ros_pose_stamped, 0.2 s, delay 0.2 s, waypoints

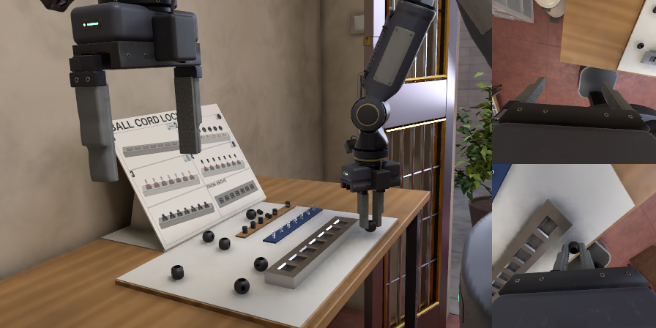R 366 -276 41, 0 0 -100, -70 -72 0, 20. L 418 341 297, 0 0 -100, 0 -100 0, 110. Camera 151 675 369, 45 -87 -20, -89 -45 -5
right_pose: {position: {x: 0.3661, y: -0.2761, z: 0.0414}, orientation: {x: 0.927, y: -0.376, z: 0.001, w: 0.000}}
right_gripper: {position: 0.0198}
left_pose: {position: {x: 0.4181, y: 0.3413, z: 0.2970}, orientation: {x: -1.000, y: 0.000, z: 0.001, w: 0.000}}
left_gripper: {position: 0.1100}

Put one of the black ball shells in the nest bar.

right_pose: {position: {x: 0.3854, y: -0.2766, z: 0.0831}, orientation: {x: 0.863, y: -0.506, z: 0.001, w: 0.000}}
right_gripper: {position: 0.0138}
left_pose: {position: {x: 0.4173, y: 0.3420, z: 0.2977}, orientation: {x: -1.000, y: 0.000, z: 0.000, w: 0.000}}
